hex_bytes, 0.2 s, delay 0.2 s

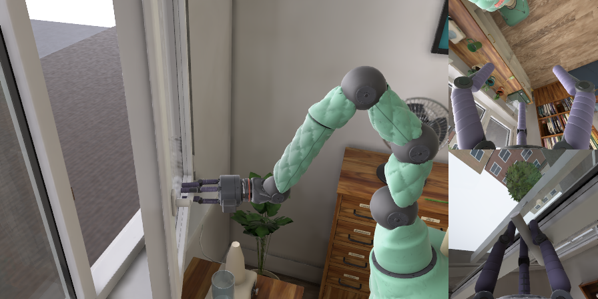R -101 665 874, -100 2 -2, 2 97 -25, 28. L 474 459 404, 0 100 0, 94 0 -34, 102. Camera 2060, 0 52 85, 100 0 0

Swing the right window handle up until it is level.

7F877F8008007ED66CFFF7FF801800800800800000
